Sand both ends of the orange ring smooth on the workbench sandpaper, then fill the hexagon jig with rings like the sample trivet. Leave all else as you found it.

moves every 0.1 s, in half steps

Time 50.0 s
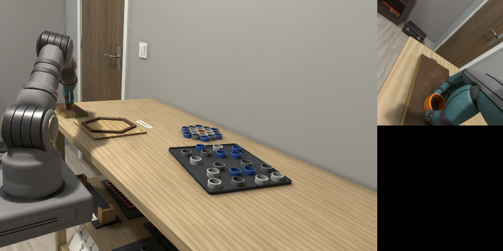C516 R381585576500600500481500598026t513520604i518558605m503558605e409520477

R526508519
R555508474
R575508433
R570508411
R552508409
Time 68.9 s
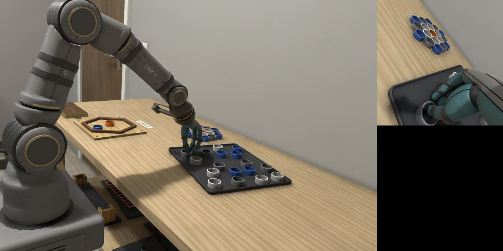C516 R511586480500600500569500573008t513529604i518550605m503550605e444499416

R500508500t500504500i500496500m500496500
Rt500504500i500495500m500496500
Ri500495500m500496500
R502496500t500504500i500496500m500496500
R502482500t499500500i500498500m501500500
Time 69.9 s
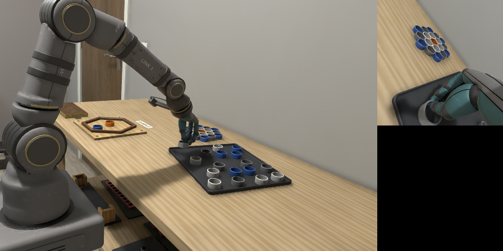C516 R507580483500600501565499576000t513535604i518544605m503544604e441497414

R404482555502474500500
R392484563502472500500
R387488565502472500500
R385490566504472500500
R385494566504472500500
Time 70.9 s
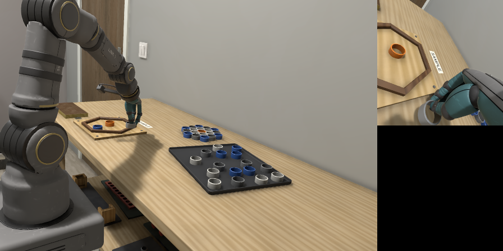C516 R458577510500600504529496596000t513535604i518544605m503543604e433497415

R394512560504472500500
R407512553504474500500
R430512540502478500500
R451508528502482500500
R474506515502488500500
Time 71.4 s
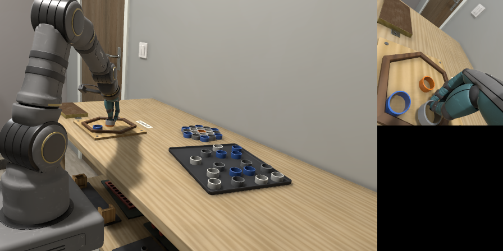C516 R439580521500600506511494599000t513535604i518544605m503543604e434499423

hold
hold
hold
hold
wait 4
R504504496504500502500
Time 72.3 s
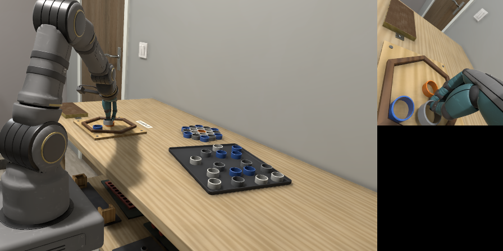C516 R438580522500600507508493599000t513535604i518544605m503543604e434499423

R504508496506500503500
R504516496
R502522498
R500524496
R500520496t501505498m501499499
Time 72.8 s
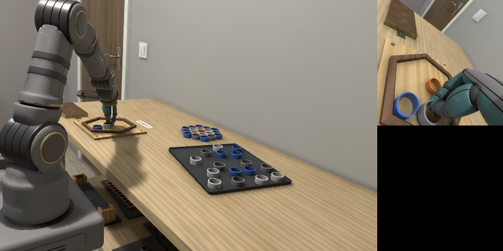C516 R438584522498600509508491599000t513535604i518544605m503543604e435499424

R499514494t500502500i500498500m500499500
R499508494t500499500i500501500m500501500
Rt500499500i500502500
Rt500498500i500502500m500502500
Rt500497500i500502500m500503500
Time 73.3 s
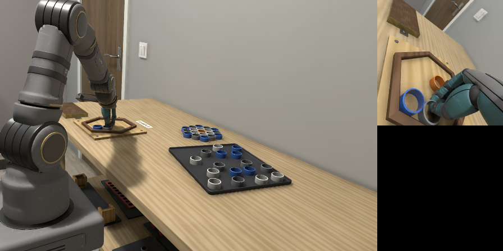C516 R437586521498600509508491599000t513533604i518546605m503545605e435499424

Rt500497500i500503500m500504500
hold
Rt500498500i500504500m500503500
R502496500m500503501
R502484500t500498501
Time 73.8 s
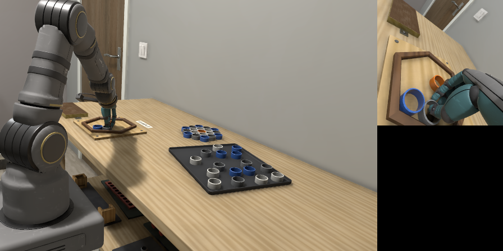C516 R437586521498600509508491599007t512530604i518550605m503550605e435499424

R504468500
R515460494500504500500
R531462488500508500500t500499500
R558472479498512500500
R583480470498514500500
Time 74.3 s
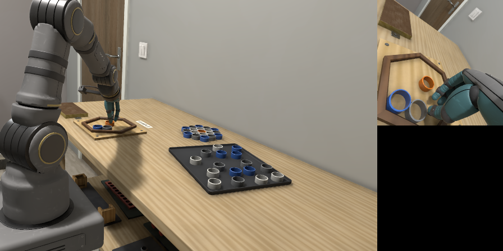C516 R442579519499600509512491599010t512528605i518551605m503551605e434498420

R606488462496516500500
R618490456496516500500
R626492455496516500500
R628494455496516500500
R630498455498516500500
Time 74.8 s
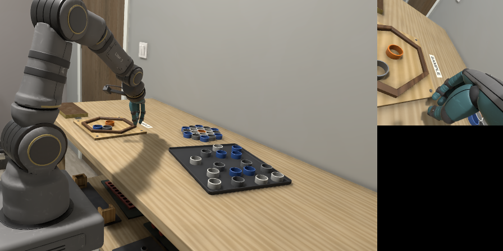C516 R467577511499600507524494597011t512528605i518551605m503551605e438497416

R628500455498516500500
R628502455498516500500
R628502455496516498500
R627504453496516498500
R628506455496518500500
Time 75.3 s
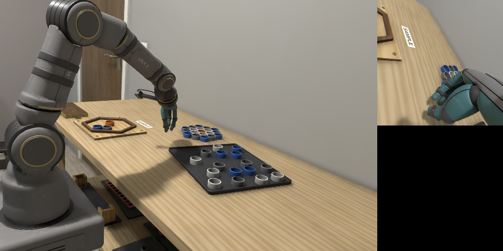C516 R494577501500600504535496593011t512528605i518551605m503551605e445499416

R628508455496518500500
R628510455496518500500
R628510455498516498500
R626512455498516498500
R616514458498516500500e550532516
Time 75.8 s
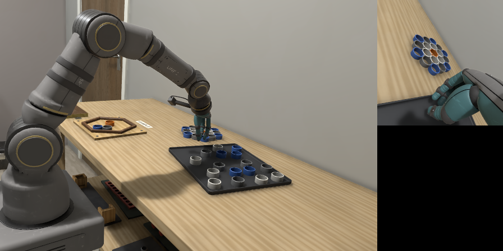C516 R522579491500600502547498588011t512528605i518551605m503551605e457504418

R602514462496516500500e544532517
R577512473498514500500
R554510482498512498500
R529506489
hold
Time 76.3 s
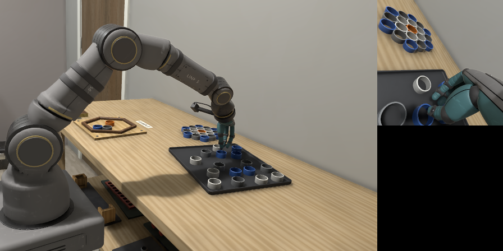C516 R539582485500600500555500583011t512528605i518551605m503551605e465510421

hold
R500500500
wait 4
R500500500
hold
hold
R498508500
R498514502
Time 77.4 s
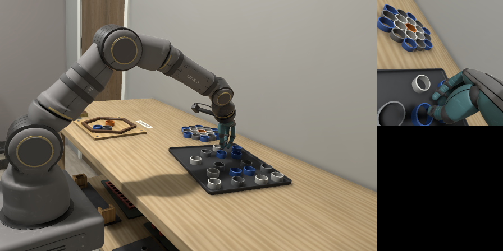C516 R539582485500600500556500583011t512528605i518551605m503551605e465510421

R498520502
R500520502t500503500i500497500m500497500
R500518500t500506500i500494500m500495500
R500514500m500494500
Rt500505500i500494500m500494500
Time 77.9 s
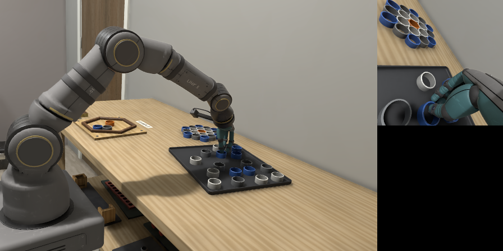C516 R538587486500600500556500583002t512532605i518546606m503547606e466511421

Rt500505500i500495500m500495500
R502500498t501505499i500496499m500498499
R502498498t501509497i499494497m501498498
R502484498t501510496i499494497
R498468500t501511496i499493497m501496498
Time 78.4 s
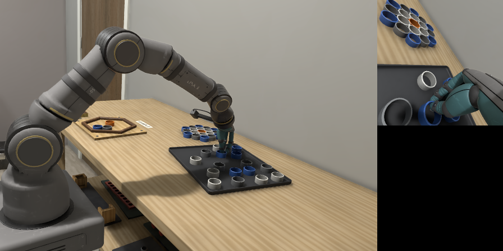C516 R539586486500600500556500583000t512535605i518544605m504544605e466511421

R487460506500498500500
R469462512500494500500i499492498
R442470523502490500500
R417476534502486500500
R392482545502484500500
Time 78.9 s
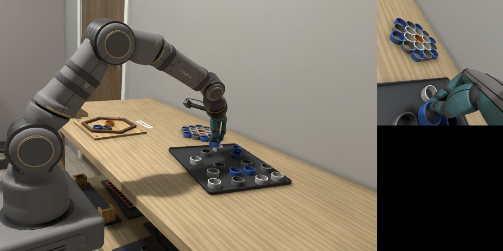C516 R530579489501600501551499586000t512535605i517543606m504544605e460506420

R381486550502484500500
R371488551502484502500
R371490551502484502500
R371494551502484502500
R371496553502484500500
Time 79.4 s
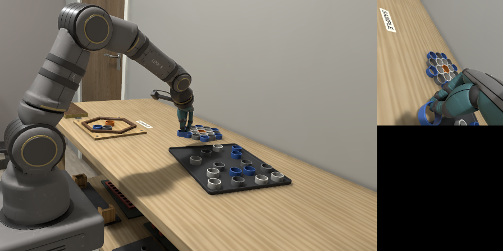C516 R503577500500600502541498591000t512535605i517543606m504544605e448500419

R371498553502484500500
R371500553502484500500
R373502551502484502500
R373504551502484502500
R373506551502484502500
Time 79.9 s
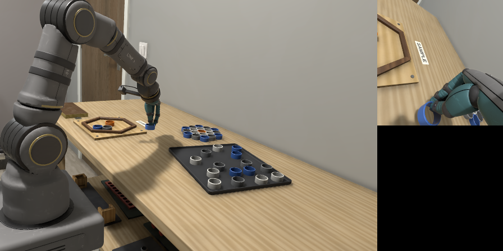C516 R474577512500600504529496595000t512535604i517543606m504544605e440498419

R373510551504484500500
R383510548504484500500
R396512542504484500500
R421510533502486500500t503511496
R446508522502490500500
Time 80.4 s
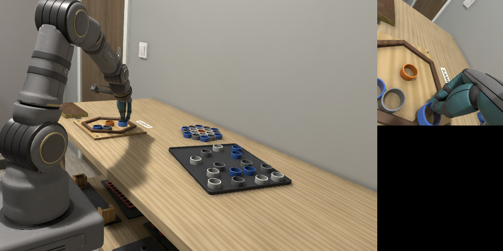C516 R449579522500600506518494598000t511535604i517543606m504544605e435499424

R471504511
R488502503500496502500
R498500500500498502500
hold
hold
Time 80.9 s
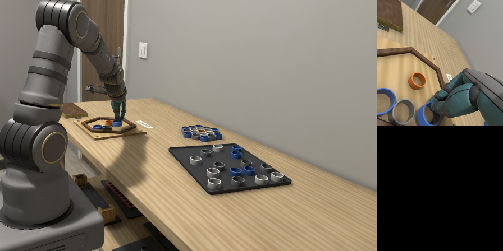C516 R445580523499600507515493599000t512535604i517543606m504544605e435499425

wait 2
R504500498
hold
R504498498t504511496i500494497
hold
R502498500
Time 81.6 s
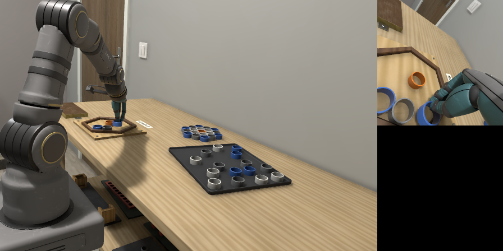C516 R446580523499600507515493599000t512535604i518543606m504544605e435499424

hold
R502500500
R502502498504500498500
R502504496507500495500
R502512496507500495500
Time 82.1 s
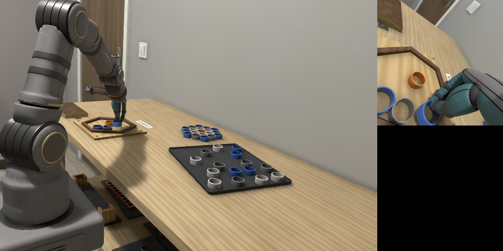C516 R446580523501600508515492599000t513535604i518543605m504544605e435499424

R502518498
R502522498
R502520496t502508497i499495498m500497499
R503514494t501503499i500498499m500499499
R501508494t500499500i500501500m500501500
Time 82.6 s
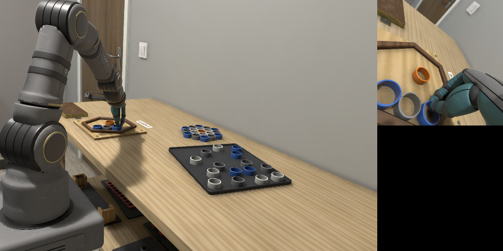C516 R446584522502599510515490598000t513535604i518544606m504544605e435500425

Rt500499500i500501500
Rt500498500i500502500m500502500
Rt500498500i500502500m500503500
Rt500494500i500506500m500506500
hold
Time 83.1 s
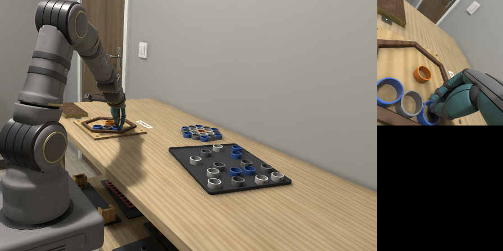C516 R446585522502599510515490598003t512532604i519547606m504548605e435500425

Ri499504500
R502496498
R502484498
R504468498m499500500
R516460496500504500500
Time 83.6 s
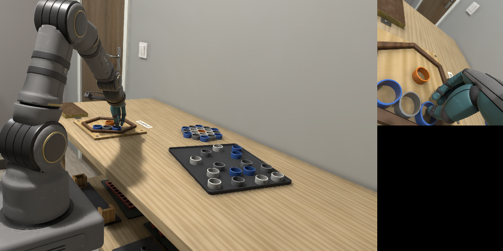C516 R446583522502599510515490598011t512528604i518551606m504551605e434499424

R533462492498506500500
R561472485498510502500
R584480478498512502500
R608486474496516502500
R619490470496516500500
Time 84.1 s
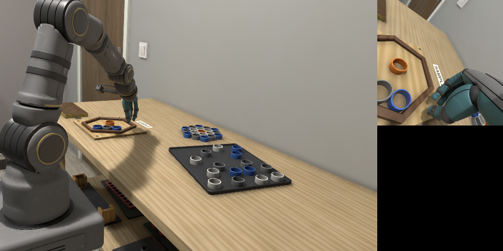C516 R459577519502600509522491597011t512528604i518551606m503551605e437498420

R627496467496516500500
R629498467496514500500
R629500465496514502500
R629500467496516502500
R629504467498516500500
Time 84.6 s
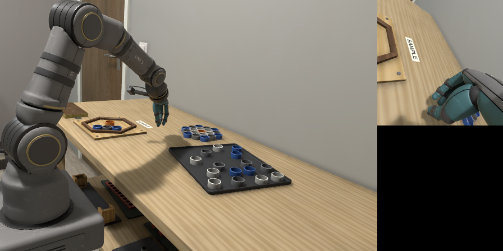C516 R487576512501600506533494594011t512528604i518551606m503551605e445500421

R629506467496516500500
R629510467496516500500
R627512467496516500500
R627514467498516500500
R625514468498516500500
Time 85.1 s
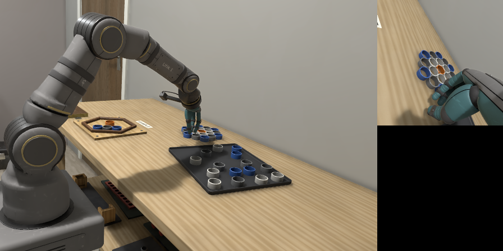C516 R515578505501600502544497590011t512528604i518551606m503551605e456506424

R617516470498516500500
R603516472496514500500
R578514479496512500500
R555512486498510500500
R529508493
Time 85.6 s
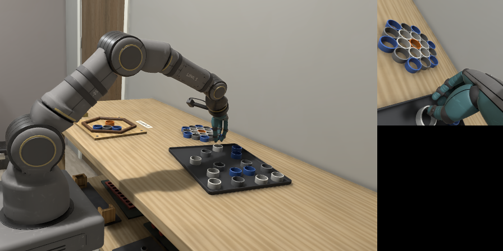C516 R536582499500600500553500585011t512528604i518551606m503551605e466514427

hold
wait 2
R500498500
hold
R500502500
R500510500
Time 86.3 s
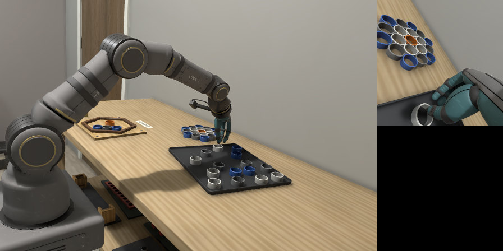C516 R537582499500600500554500584011t512528604i518551606m503551605e467514427

R500516500
R500520500
R500518500
R500514500
R500508498t500505500i500494500m500495500
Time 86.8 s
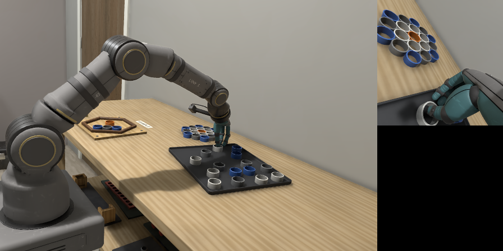C516 R537586499500600500554500584011t512528604i518551606m503551605e468515428

R502504498
R502502498t500505500i500493500m500494500
Rt500505500i500494500m500494500
R500500500t500505500
Rt500503499i500496498m500499499
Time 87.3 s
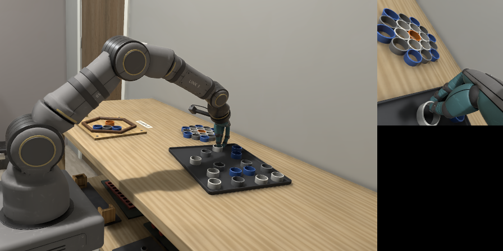C516 R537587499500600500554500584000t512533605i518543606m503543606e468516428

R500492500t501507497i499495498m501499498
R500476500t501510496i499494498m501498498
R494464501500496500500t502511496i500496499
R480460504500488500500t502512496i500495498m500496499
R455466511500478500500
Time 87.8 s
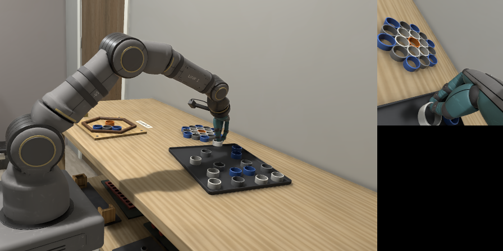C516 R535581500500600500551500586000t512534604i518541605m504544605e467514427

R426472519502468502500
R400480526502462502500
R381484530502458502500
R371488533502456502500
R365490536502456502500
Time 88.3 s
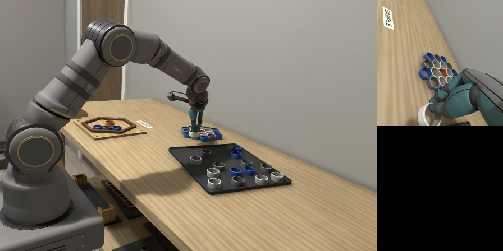C516 R512577506500600502524498597000t512533605i518541605m503543605e461508422

R367492535502456502500
R367494533502456502500
R367496533502456502500
R367498533502458502500
R367500535502458502500t503511496i499496498
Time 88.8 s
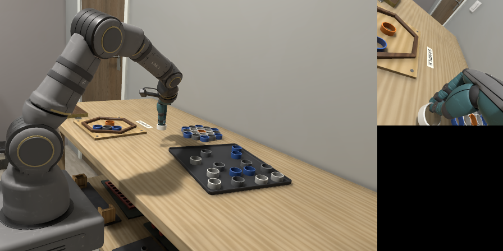C516 R482576513499600503491497600000t512533605i518541605m503543605e455504421

R367500535502458502500
R367502535502456502500
R367504535502456502500
R367506533502456502500
R367508533502458502500
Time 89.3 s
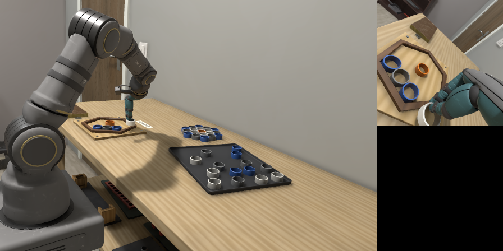C516 R453577521497600504459495591000t512533605i517541605m503543605e452504425

R373508533502458502500
R385510531502458502500
R406510525502460502500
R432508518502466502500
R459506511502476502500
